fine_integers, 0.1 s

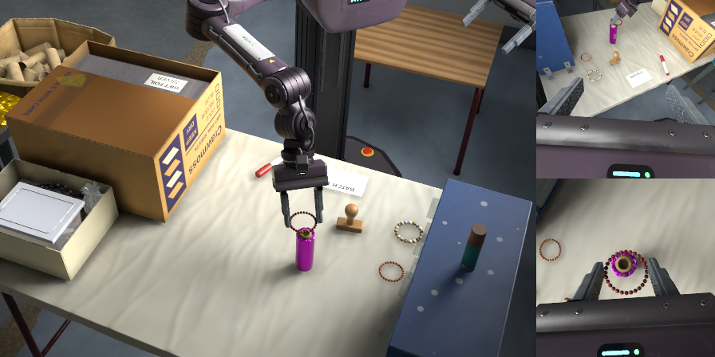R 653 -408 896, 49 -10 -86, -19 -98 0, 58. L 495 96 1138, 16 -82 -55, -97 -23 6, 110. Camera 1508 -808 1958, -66 25 -71, 36 93 -1
65261,-40795,89579,29689,-2883,8038,5754,49470,9579,113811,18363,-14057,9354,11000

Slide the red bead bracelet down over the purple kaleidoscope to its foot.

66614,-40390,89554,29650,-2684,8105,5199,49471,9564,113790,18355,-14060,9366,11000
